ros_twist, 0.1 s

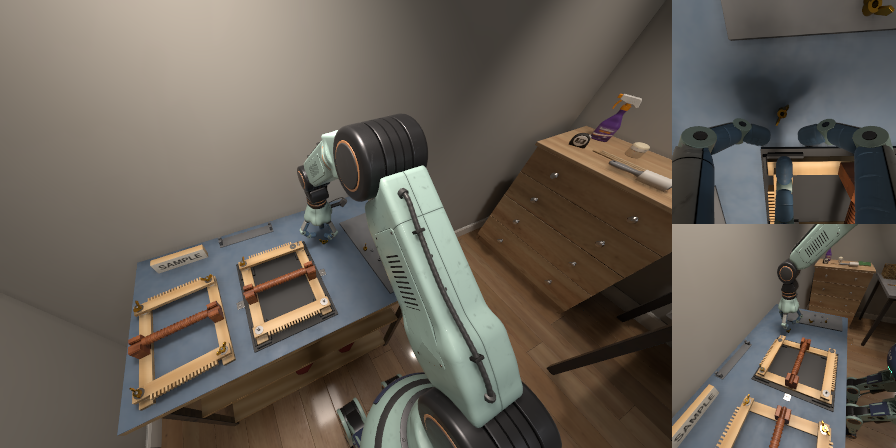R 554 0 63, -1 -3 -100, -86 50 -1, 32, tips 0 -24 132, 21 12 132, -21 12 133. Base. Camera 44 177 710, 61 -28 -74, -42 -91 0

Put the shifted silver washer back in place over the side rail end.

twist: {linear: {x: 0.002, y: 0.186, z: 0.054}, angular: {x: 0.04, y: -0.03, z: 0.00}}
gripper: {position: 0.032}
thumb: {thumb_x: 0.000, thumb_y: 0.000, thumb_z: 0.000}
index: {index_x: 0.000, index_y: 0.000, index_z: 0.000}
middle: {middle_x: 0.000, middle_y: 0.000, middle_z: 0.000}
cmd_vel: {linear: {x: 0.000, y: 0.000}, angular: {z: 0.00}}
